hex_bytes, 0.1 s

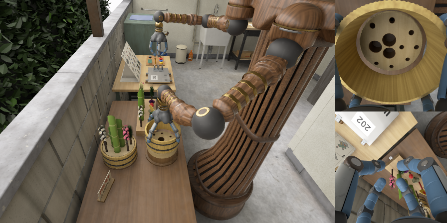R -50 568 1512, 0 100 0, 10 0 -100, 41, tips 0 -30 179, 30 0 179, 0 30 179, -30 0 179. L 7 798 822, 0 100 0, 65 0 76, 195, tips 0 118 173, 118 0 173, 0 -119 172, -121 1 171. Base. Camera 1004, 3 62 79, 100 -5 0

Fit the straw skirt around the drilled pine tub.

8028047FD800800800CAB8008008008008008008008008008008008008007FF824800800800000800800800800800800800800800800800800800800800
